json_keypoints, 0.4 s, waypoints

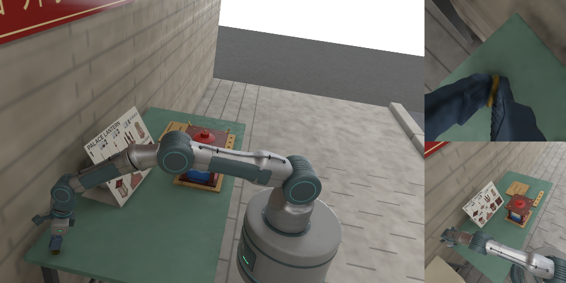R 826 -137 34, 26 3 -96, 10 -99 0, 6. Base. Camera 580 738 985, -26 -82 -51, -96 24 11
{"arm": {"points": [794.2, -140.3, 149.9, 824.3, -123.6, 34.2, 826.9, -149.5, 34.1]}, "base": [0.0, 0.0, 0.000]}

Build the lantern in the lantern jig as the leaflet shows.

{"arm": {"points": [784.9, -142.8, 171.9, 814.9, -128.6, 56.2, 817.3, -148.4, 56.1]}, "base": [0.1, 0.1, 0.000]}
